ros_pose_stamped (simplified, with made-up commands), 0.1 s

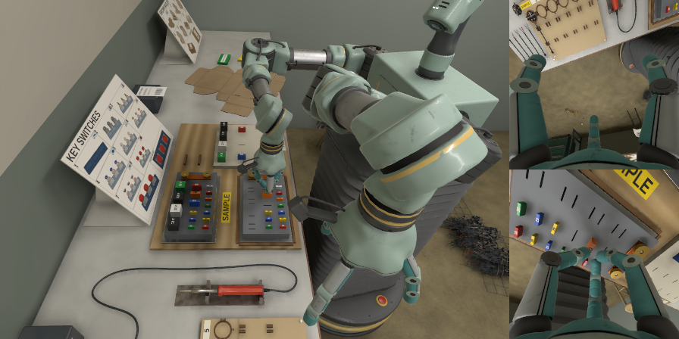R 428 16 86, 0 0 -100, -15 -99 0, 9, tips 0 -15 145, 7 8 144, -9 8 144. L 430 439 353, 0 0 -100, 0 -100 0, 142, tips 0 82 147, 71 -41 147, -71 -41 147. Base. Camera 617 605 754, -17 -69 -70, -98 21 4
right_pose: {position: {x: 0.4279, y: 0.0158, z: 0.0861}, orientation: {x: 0.997, y: -0.077, z: 0.002, w: 0.001}}
right_gripper: {position: 0.0095}
right_thumb: {thumb_x: 0.0000, thumb_y: -0.0154, thumb_z: 0.1451}
right_index: {index_x: 0.0069, index_y: 0.0084, index_z: 0.1441}
right_middle: {middle_x: -0.0088, middle_y: 0.0081, middle_z: 0.1445}
left_pose: {position: {x: 0.4301, y: 0.4395, z: 0.3531}, orientation: {x: 1.000, y: 0.000, z: -0.001, w: 0.000}}
left_gripper: {position: 0.1421}
left_thumb: {thumb_x: 0.0000, thumb_y: 0.0820, thumb_z: 0.1466}
left_index: {index_x: 0.0711, index_y: -0.0410, index_z: 0.1465}
left_middle: {middle_x: -0.0711, middle_y: -0.0410, middle_z: 0.1465}
base: {forward: 0.0000, left: 0.0000, turn_left: 0.000}

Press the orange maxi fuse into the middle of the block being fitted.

right_pose: {position: {x: 0.4290, y: -0.0254, z: 0.0929}, orientation: {x: 0.997, y: -0.077, z: 0.000, w: 0.001}}
right_gripper: {position: 0.0279}
right_thumb: {thumb_x: 0.0000, thumb_y: -0.0227, thumb_z: 0.1450}
right_index: {index_x: 0.0183, index_y: 0.0121, index_z: 0.1456}
right_middle: {middle_x: -0.0191, middle_y: 0.0118, middle_z: 0.1460}
left_pose: {position: {x: 0.4303, y: 0.4392, z: 0.3530}, orientation: {x: 1.000, y: 0.000, z: -0.001, w: 0.000}}
base: {forward: 0.0000, left: 0.0001, turn_left: 0.000}
